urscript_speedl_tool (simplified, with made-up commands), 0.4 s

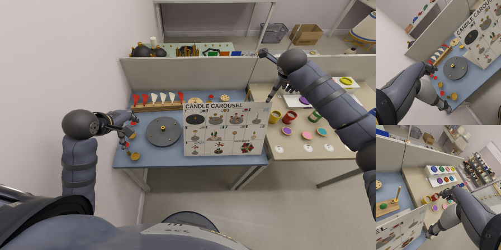R 368 468 480, 0 100 0, 80 0 61, 96, tips 15 -12 123, 21 106 124, 4 106 125, -13 107 122, -28 104 102. L -216 502 313, 0 100 0, -19 0 -98, 96, tips 15 12 123, 21 -106 124, 4 -106 125, -13 -107 122, -28 -104 102. Base. Head 11 55. Camera 1576, 0 82 57, 100 0 0

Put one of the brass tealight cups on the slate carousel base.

right: speedl(in_tool([0.004, -0.001, 0.001, 0.00, 0.00, 0.00]), a=5)
right: rq_move(0)
right: set_thumb([0.000, 0.000, 0.000])
right: set_index([0.000, 0.000, 0.000])
right: set_middle([0.000, 0.000, 0.000])
right: set_ring([0.000, 0.000, 0.000])
right: set_little([0.000, 0.000, 0.000])
left: speedl(in_tool([-0.001, 0.002, 0.000, 0.00, 0.00, 0.00]), a=5)
left: rq_move(0)
left: set_thumb([0.000, 0.000, 0.000])
left: set_index([0.000, 0.000, 0.000])
left: set_middle([0.000, 0.000, 0.000])
left: set_ring([0.000, 0.000, 0.000])
left: set_little([0.000, 0.000, 0.000])
set_base([0.000, 0.000, -0.180])
set_head([0.00, 0.00])
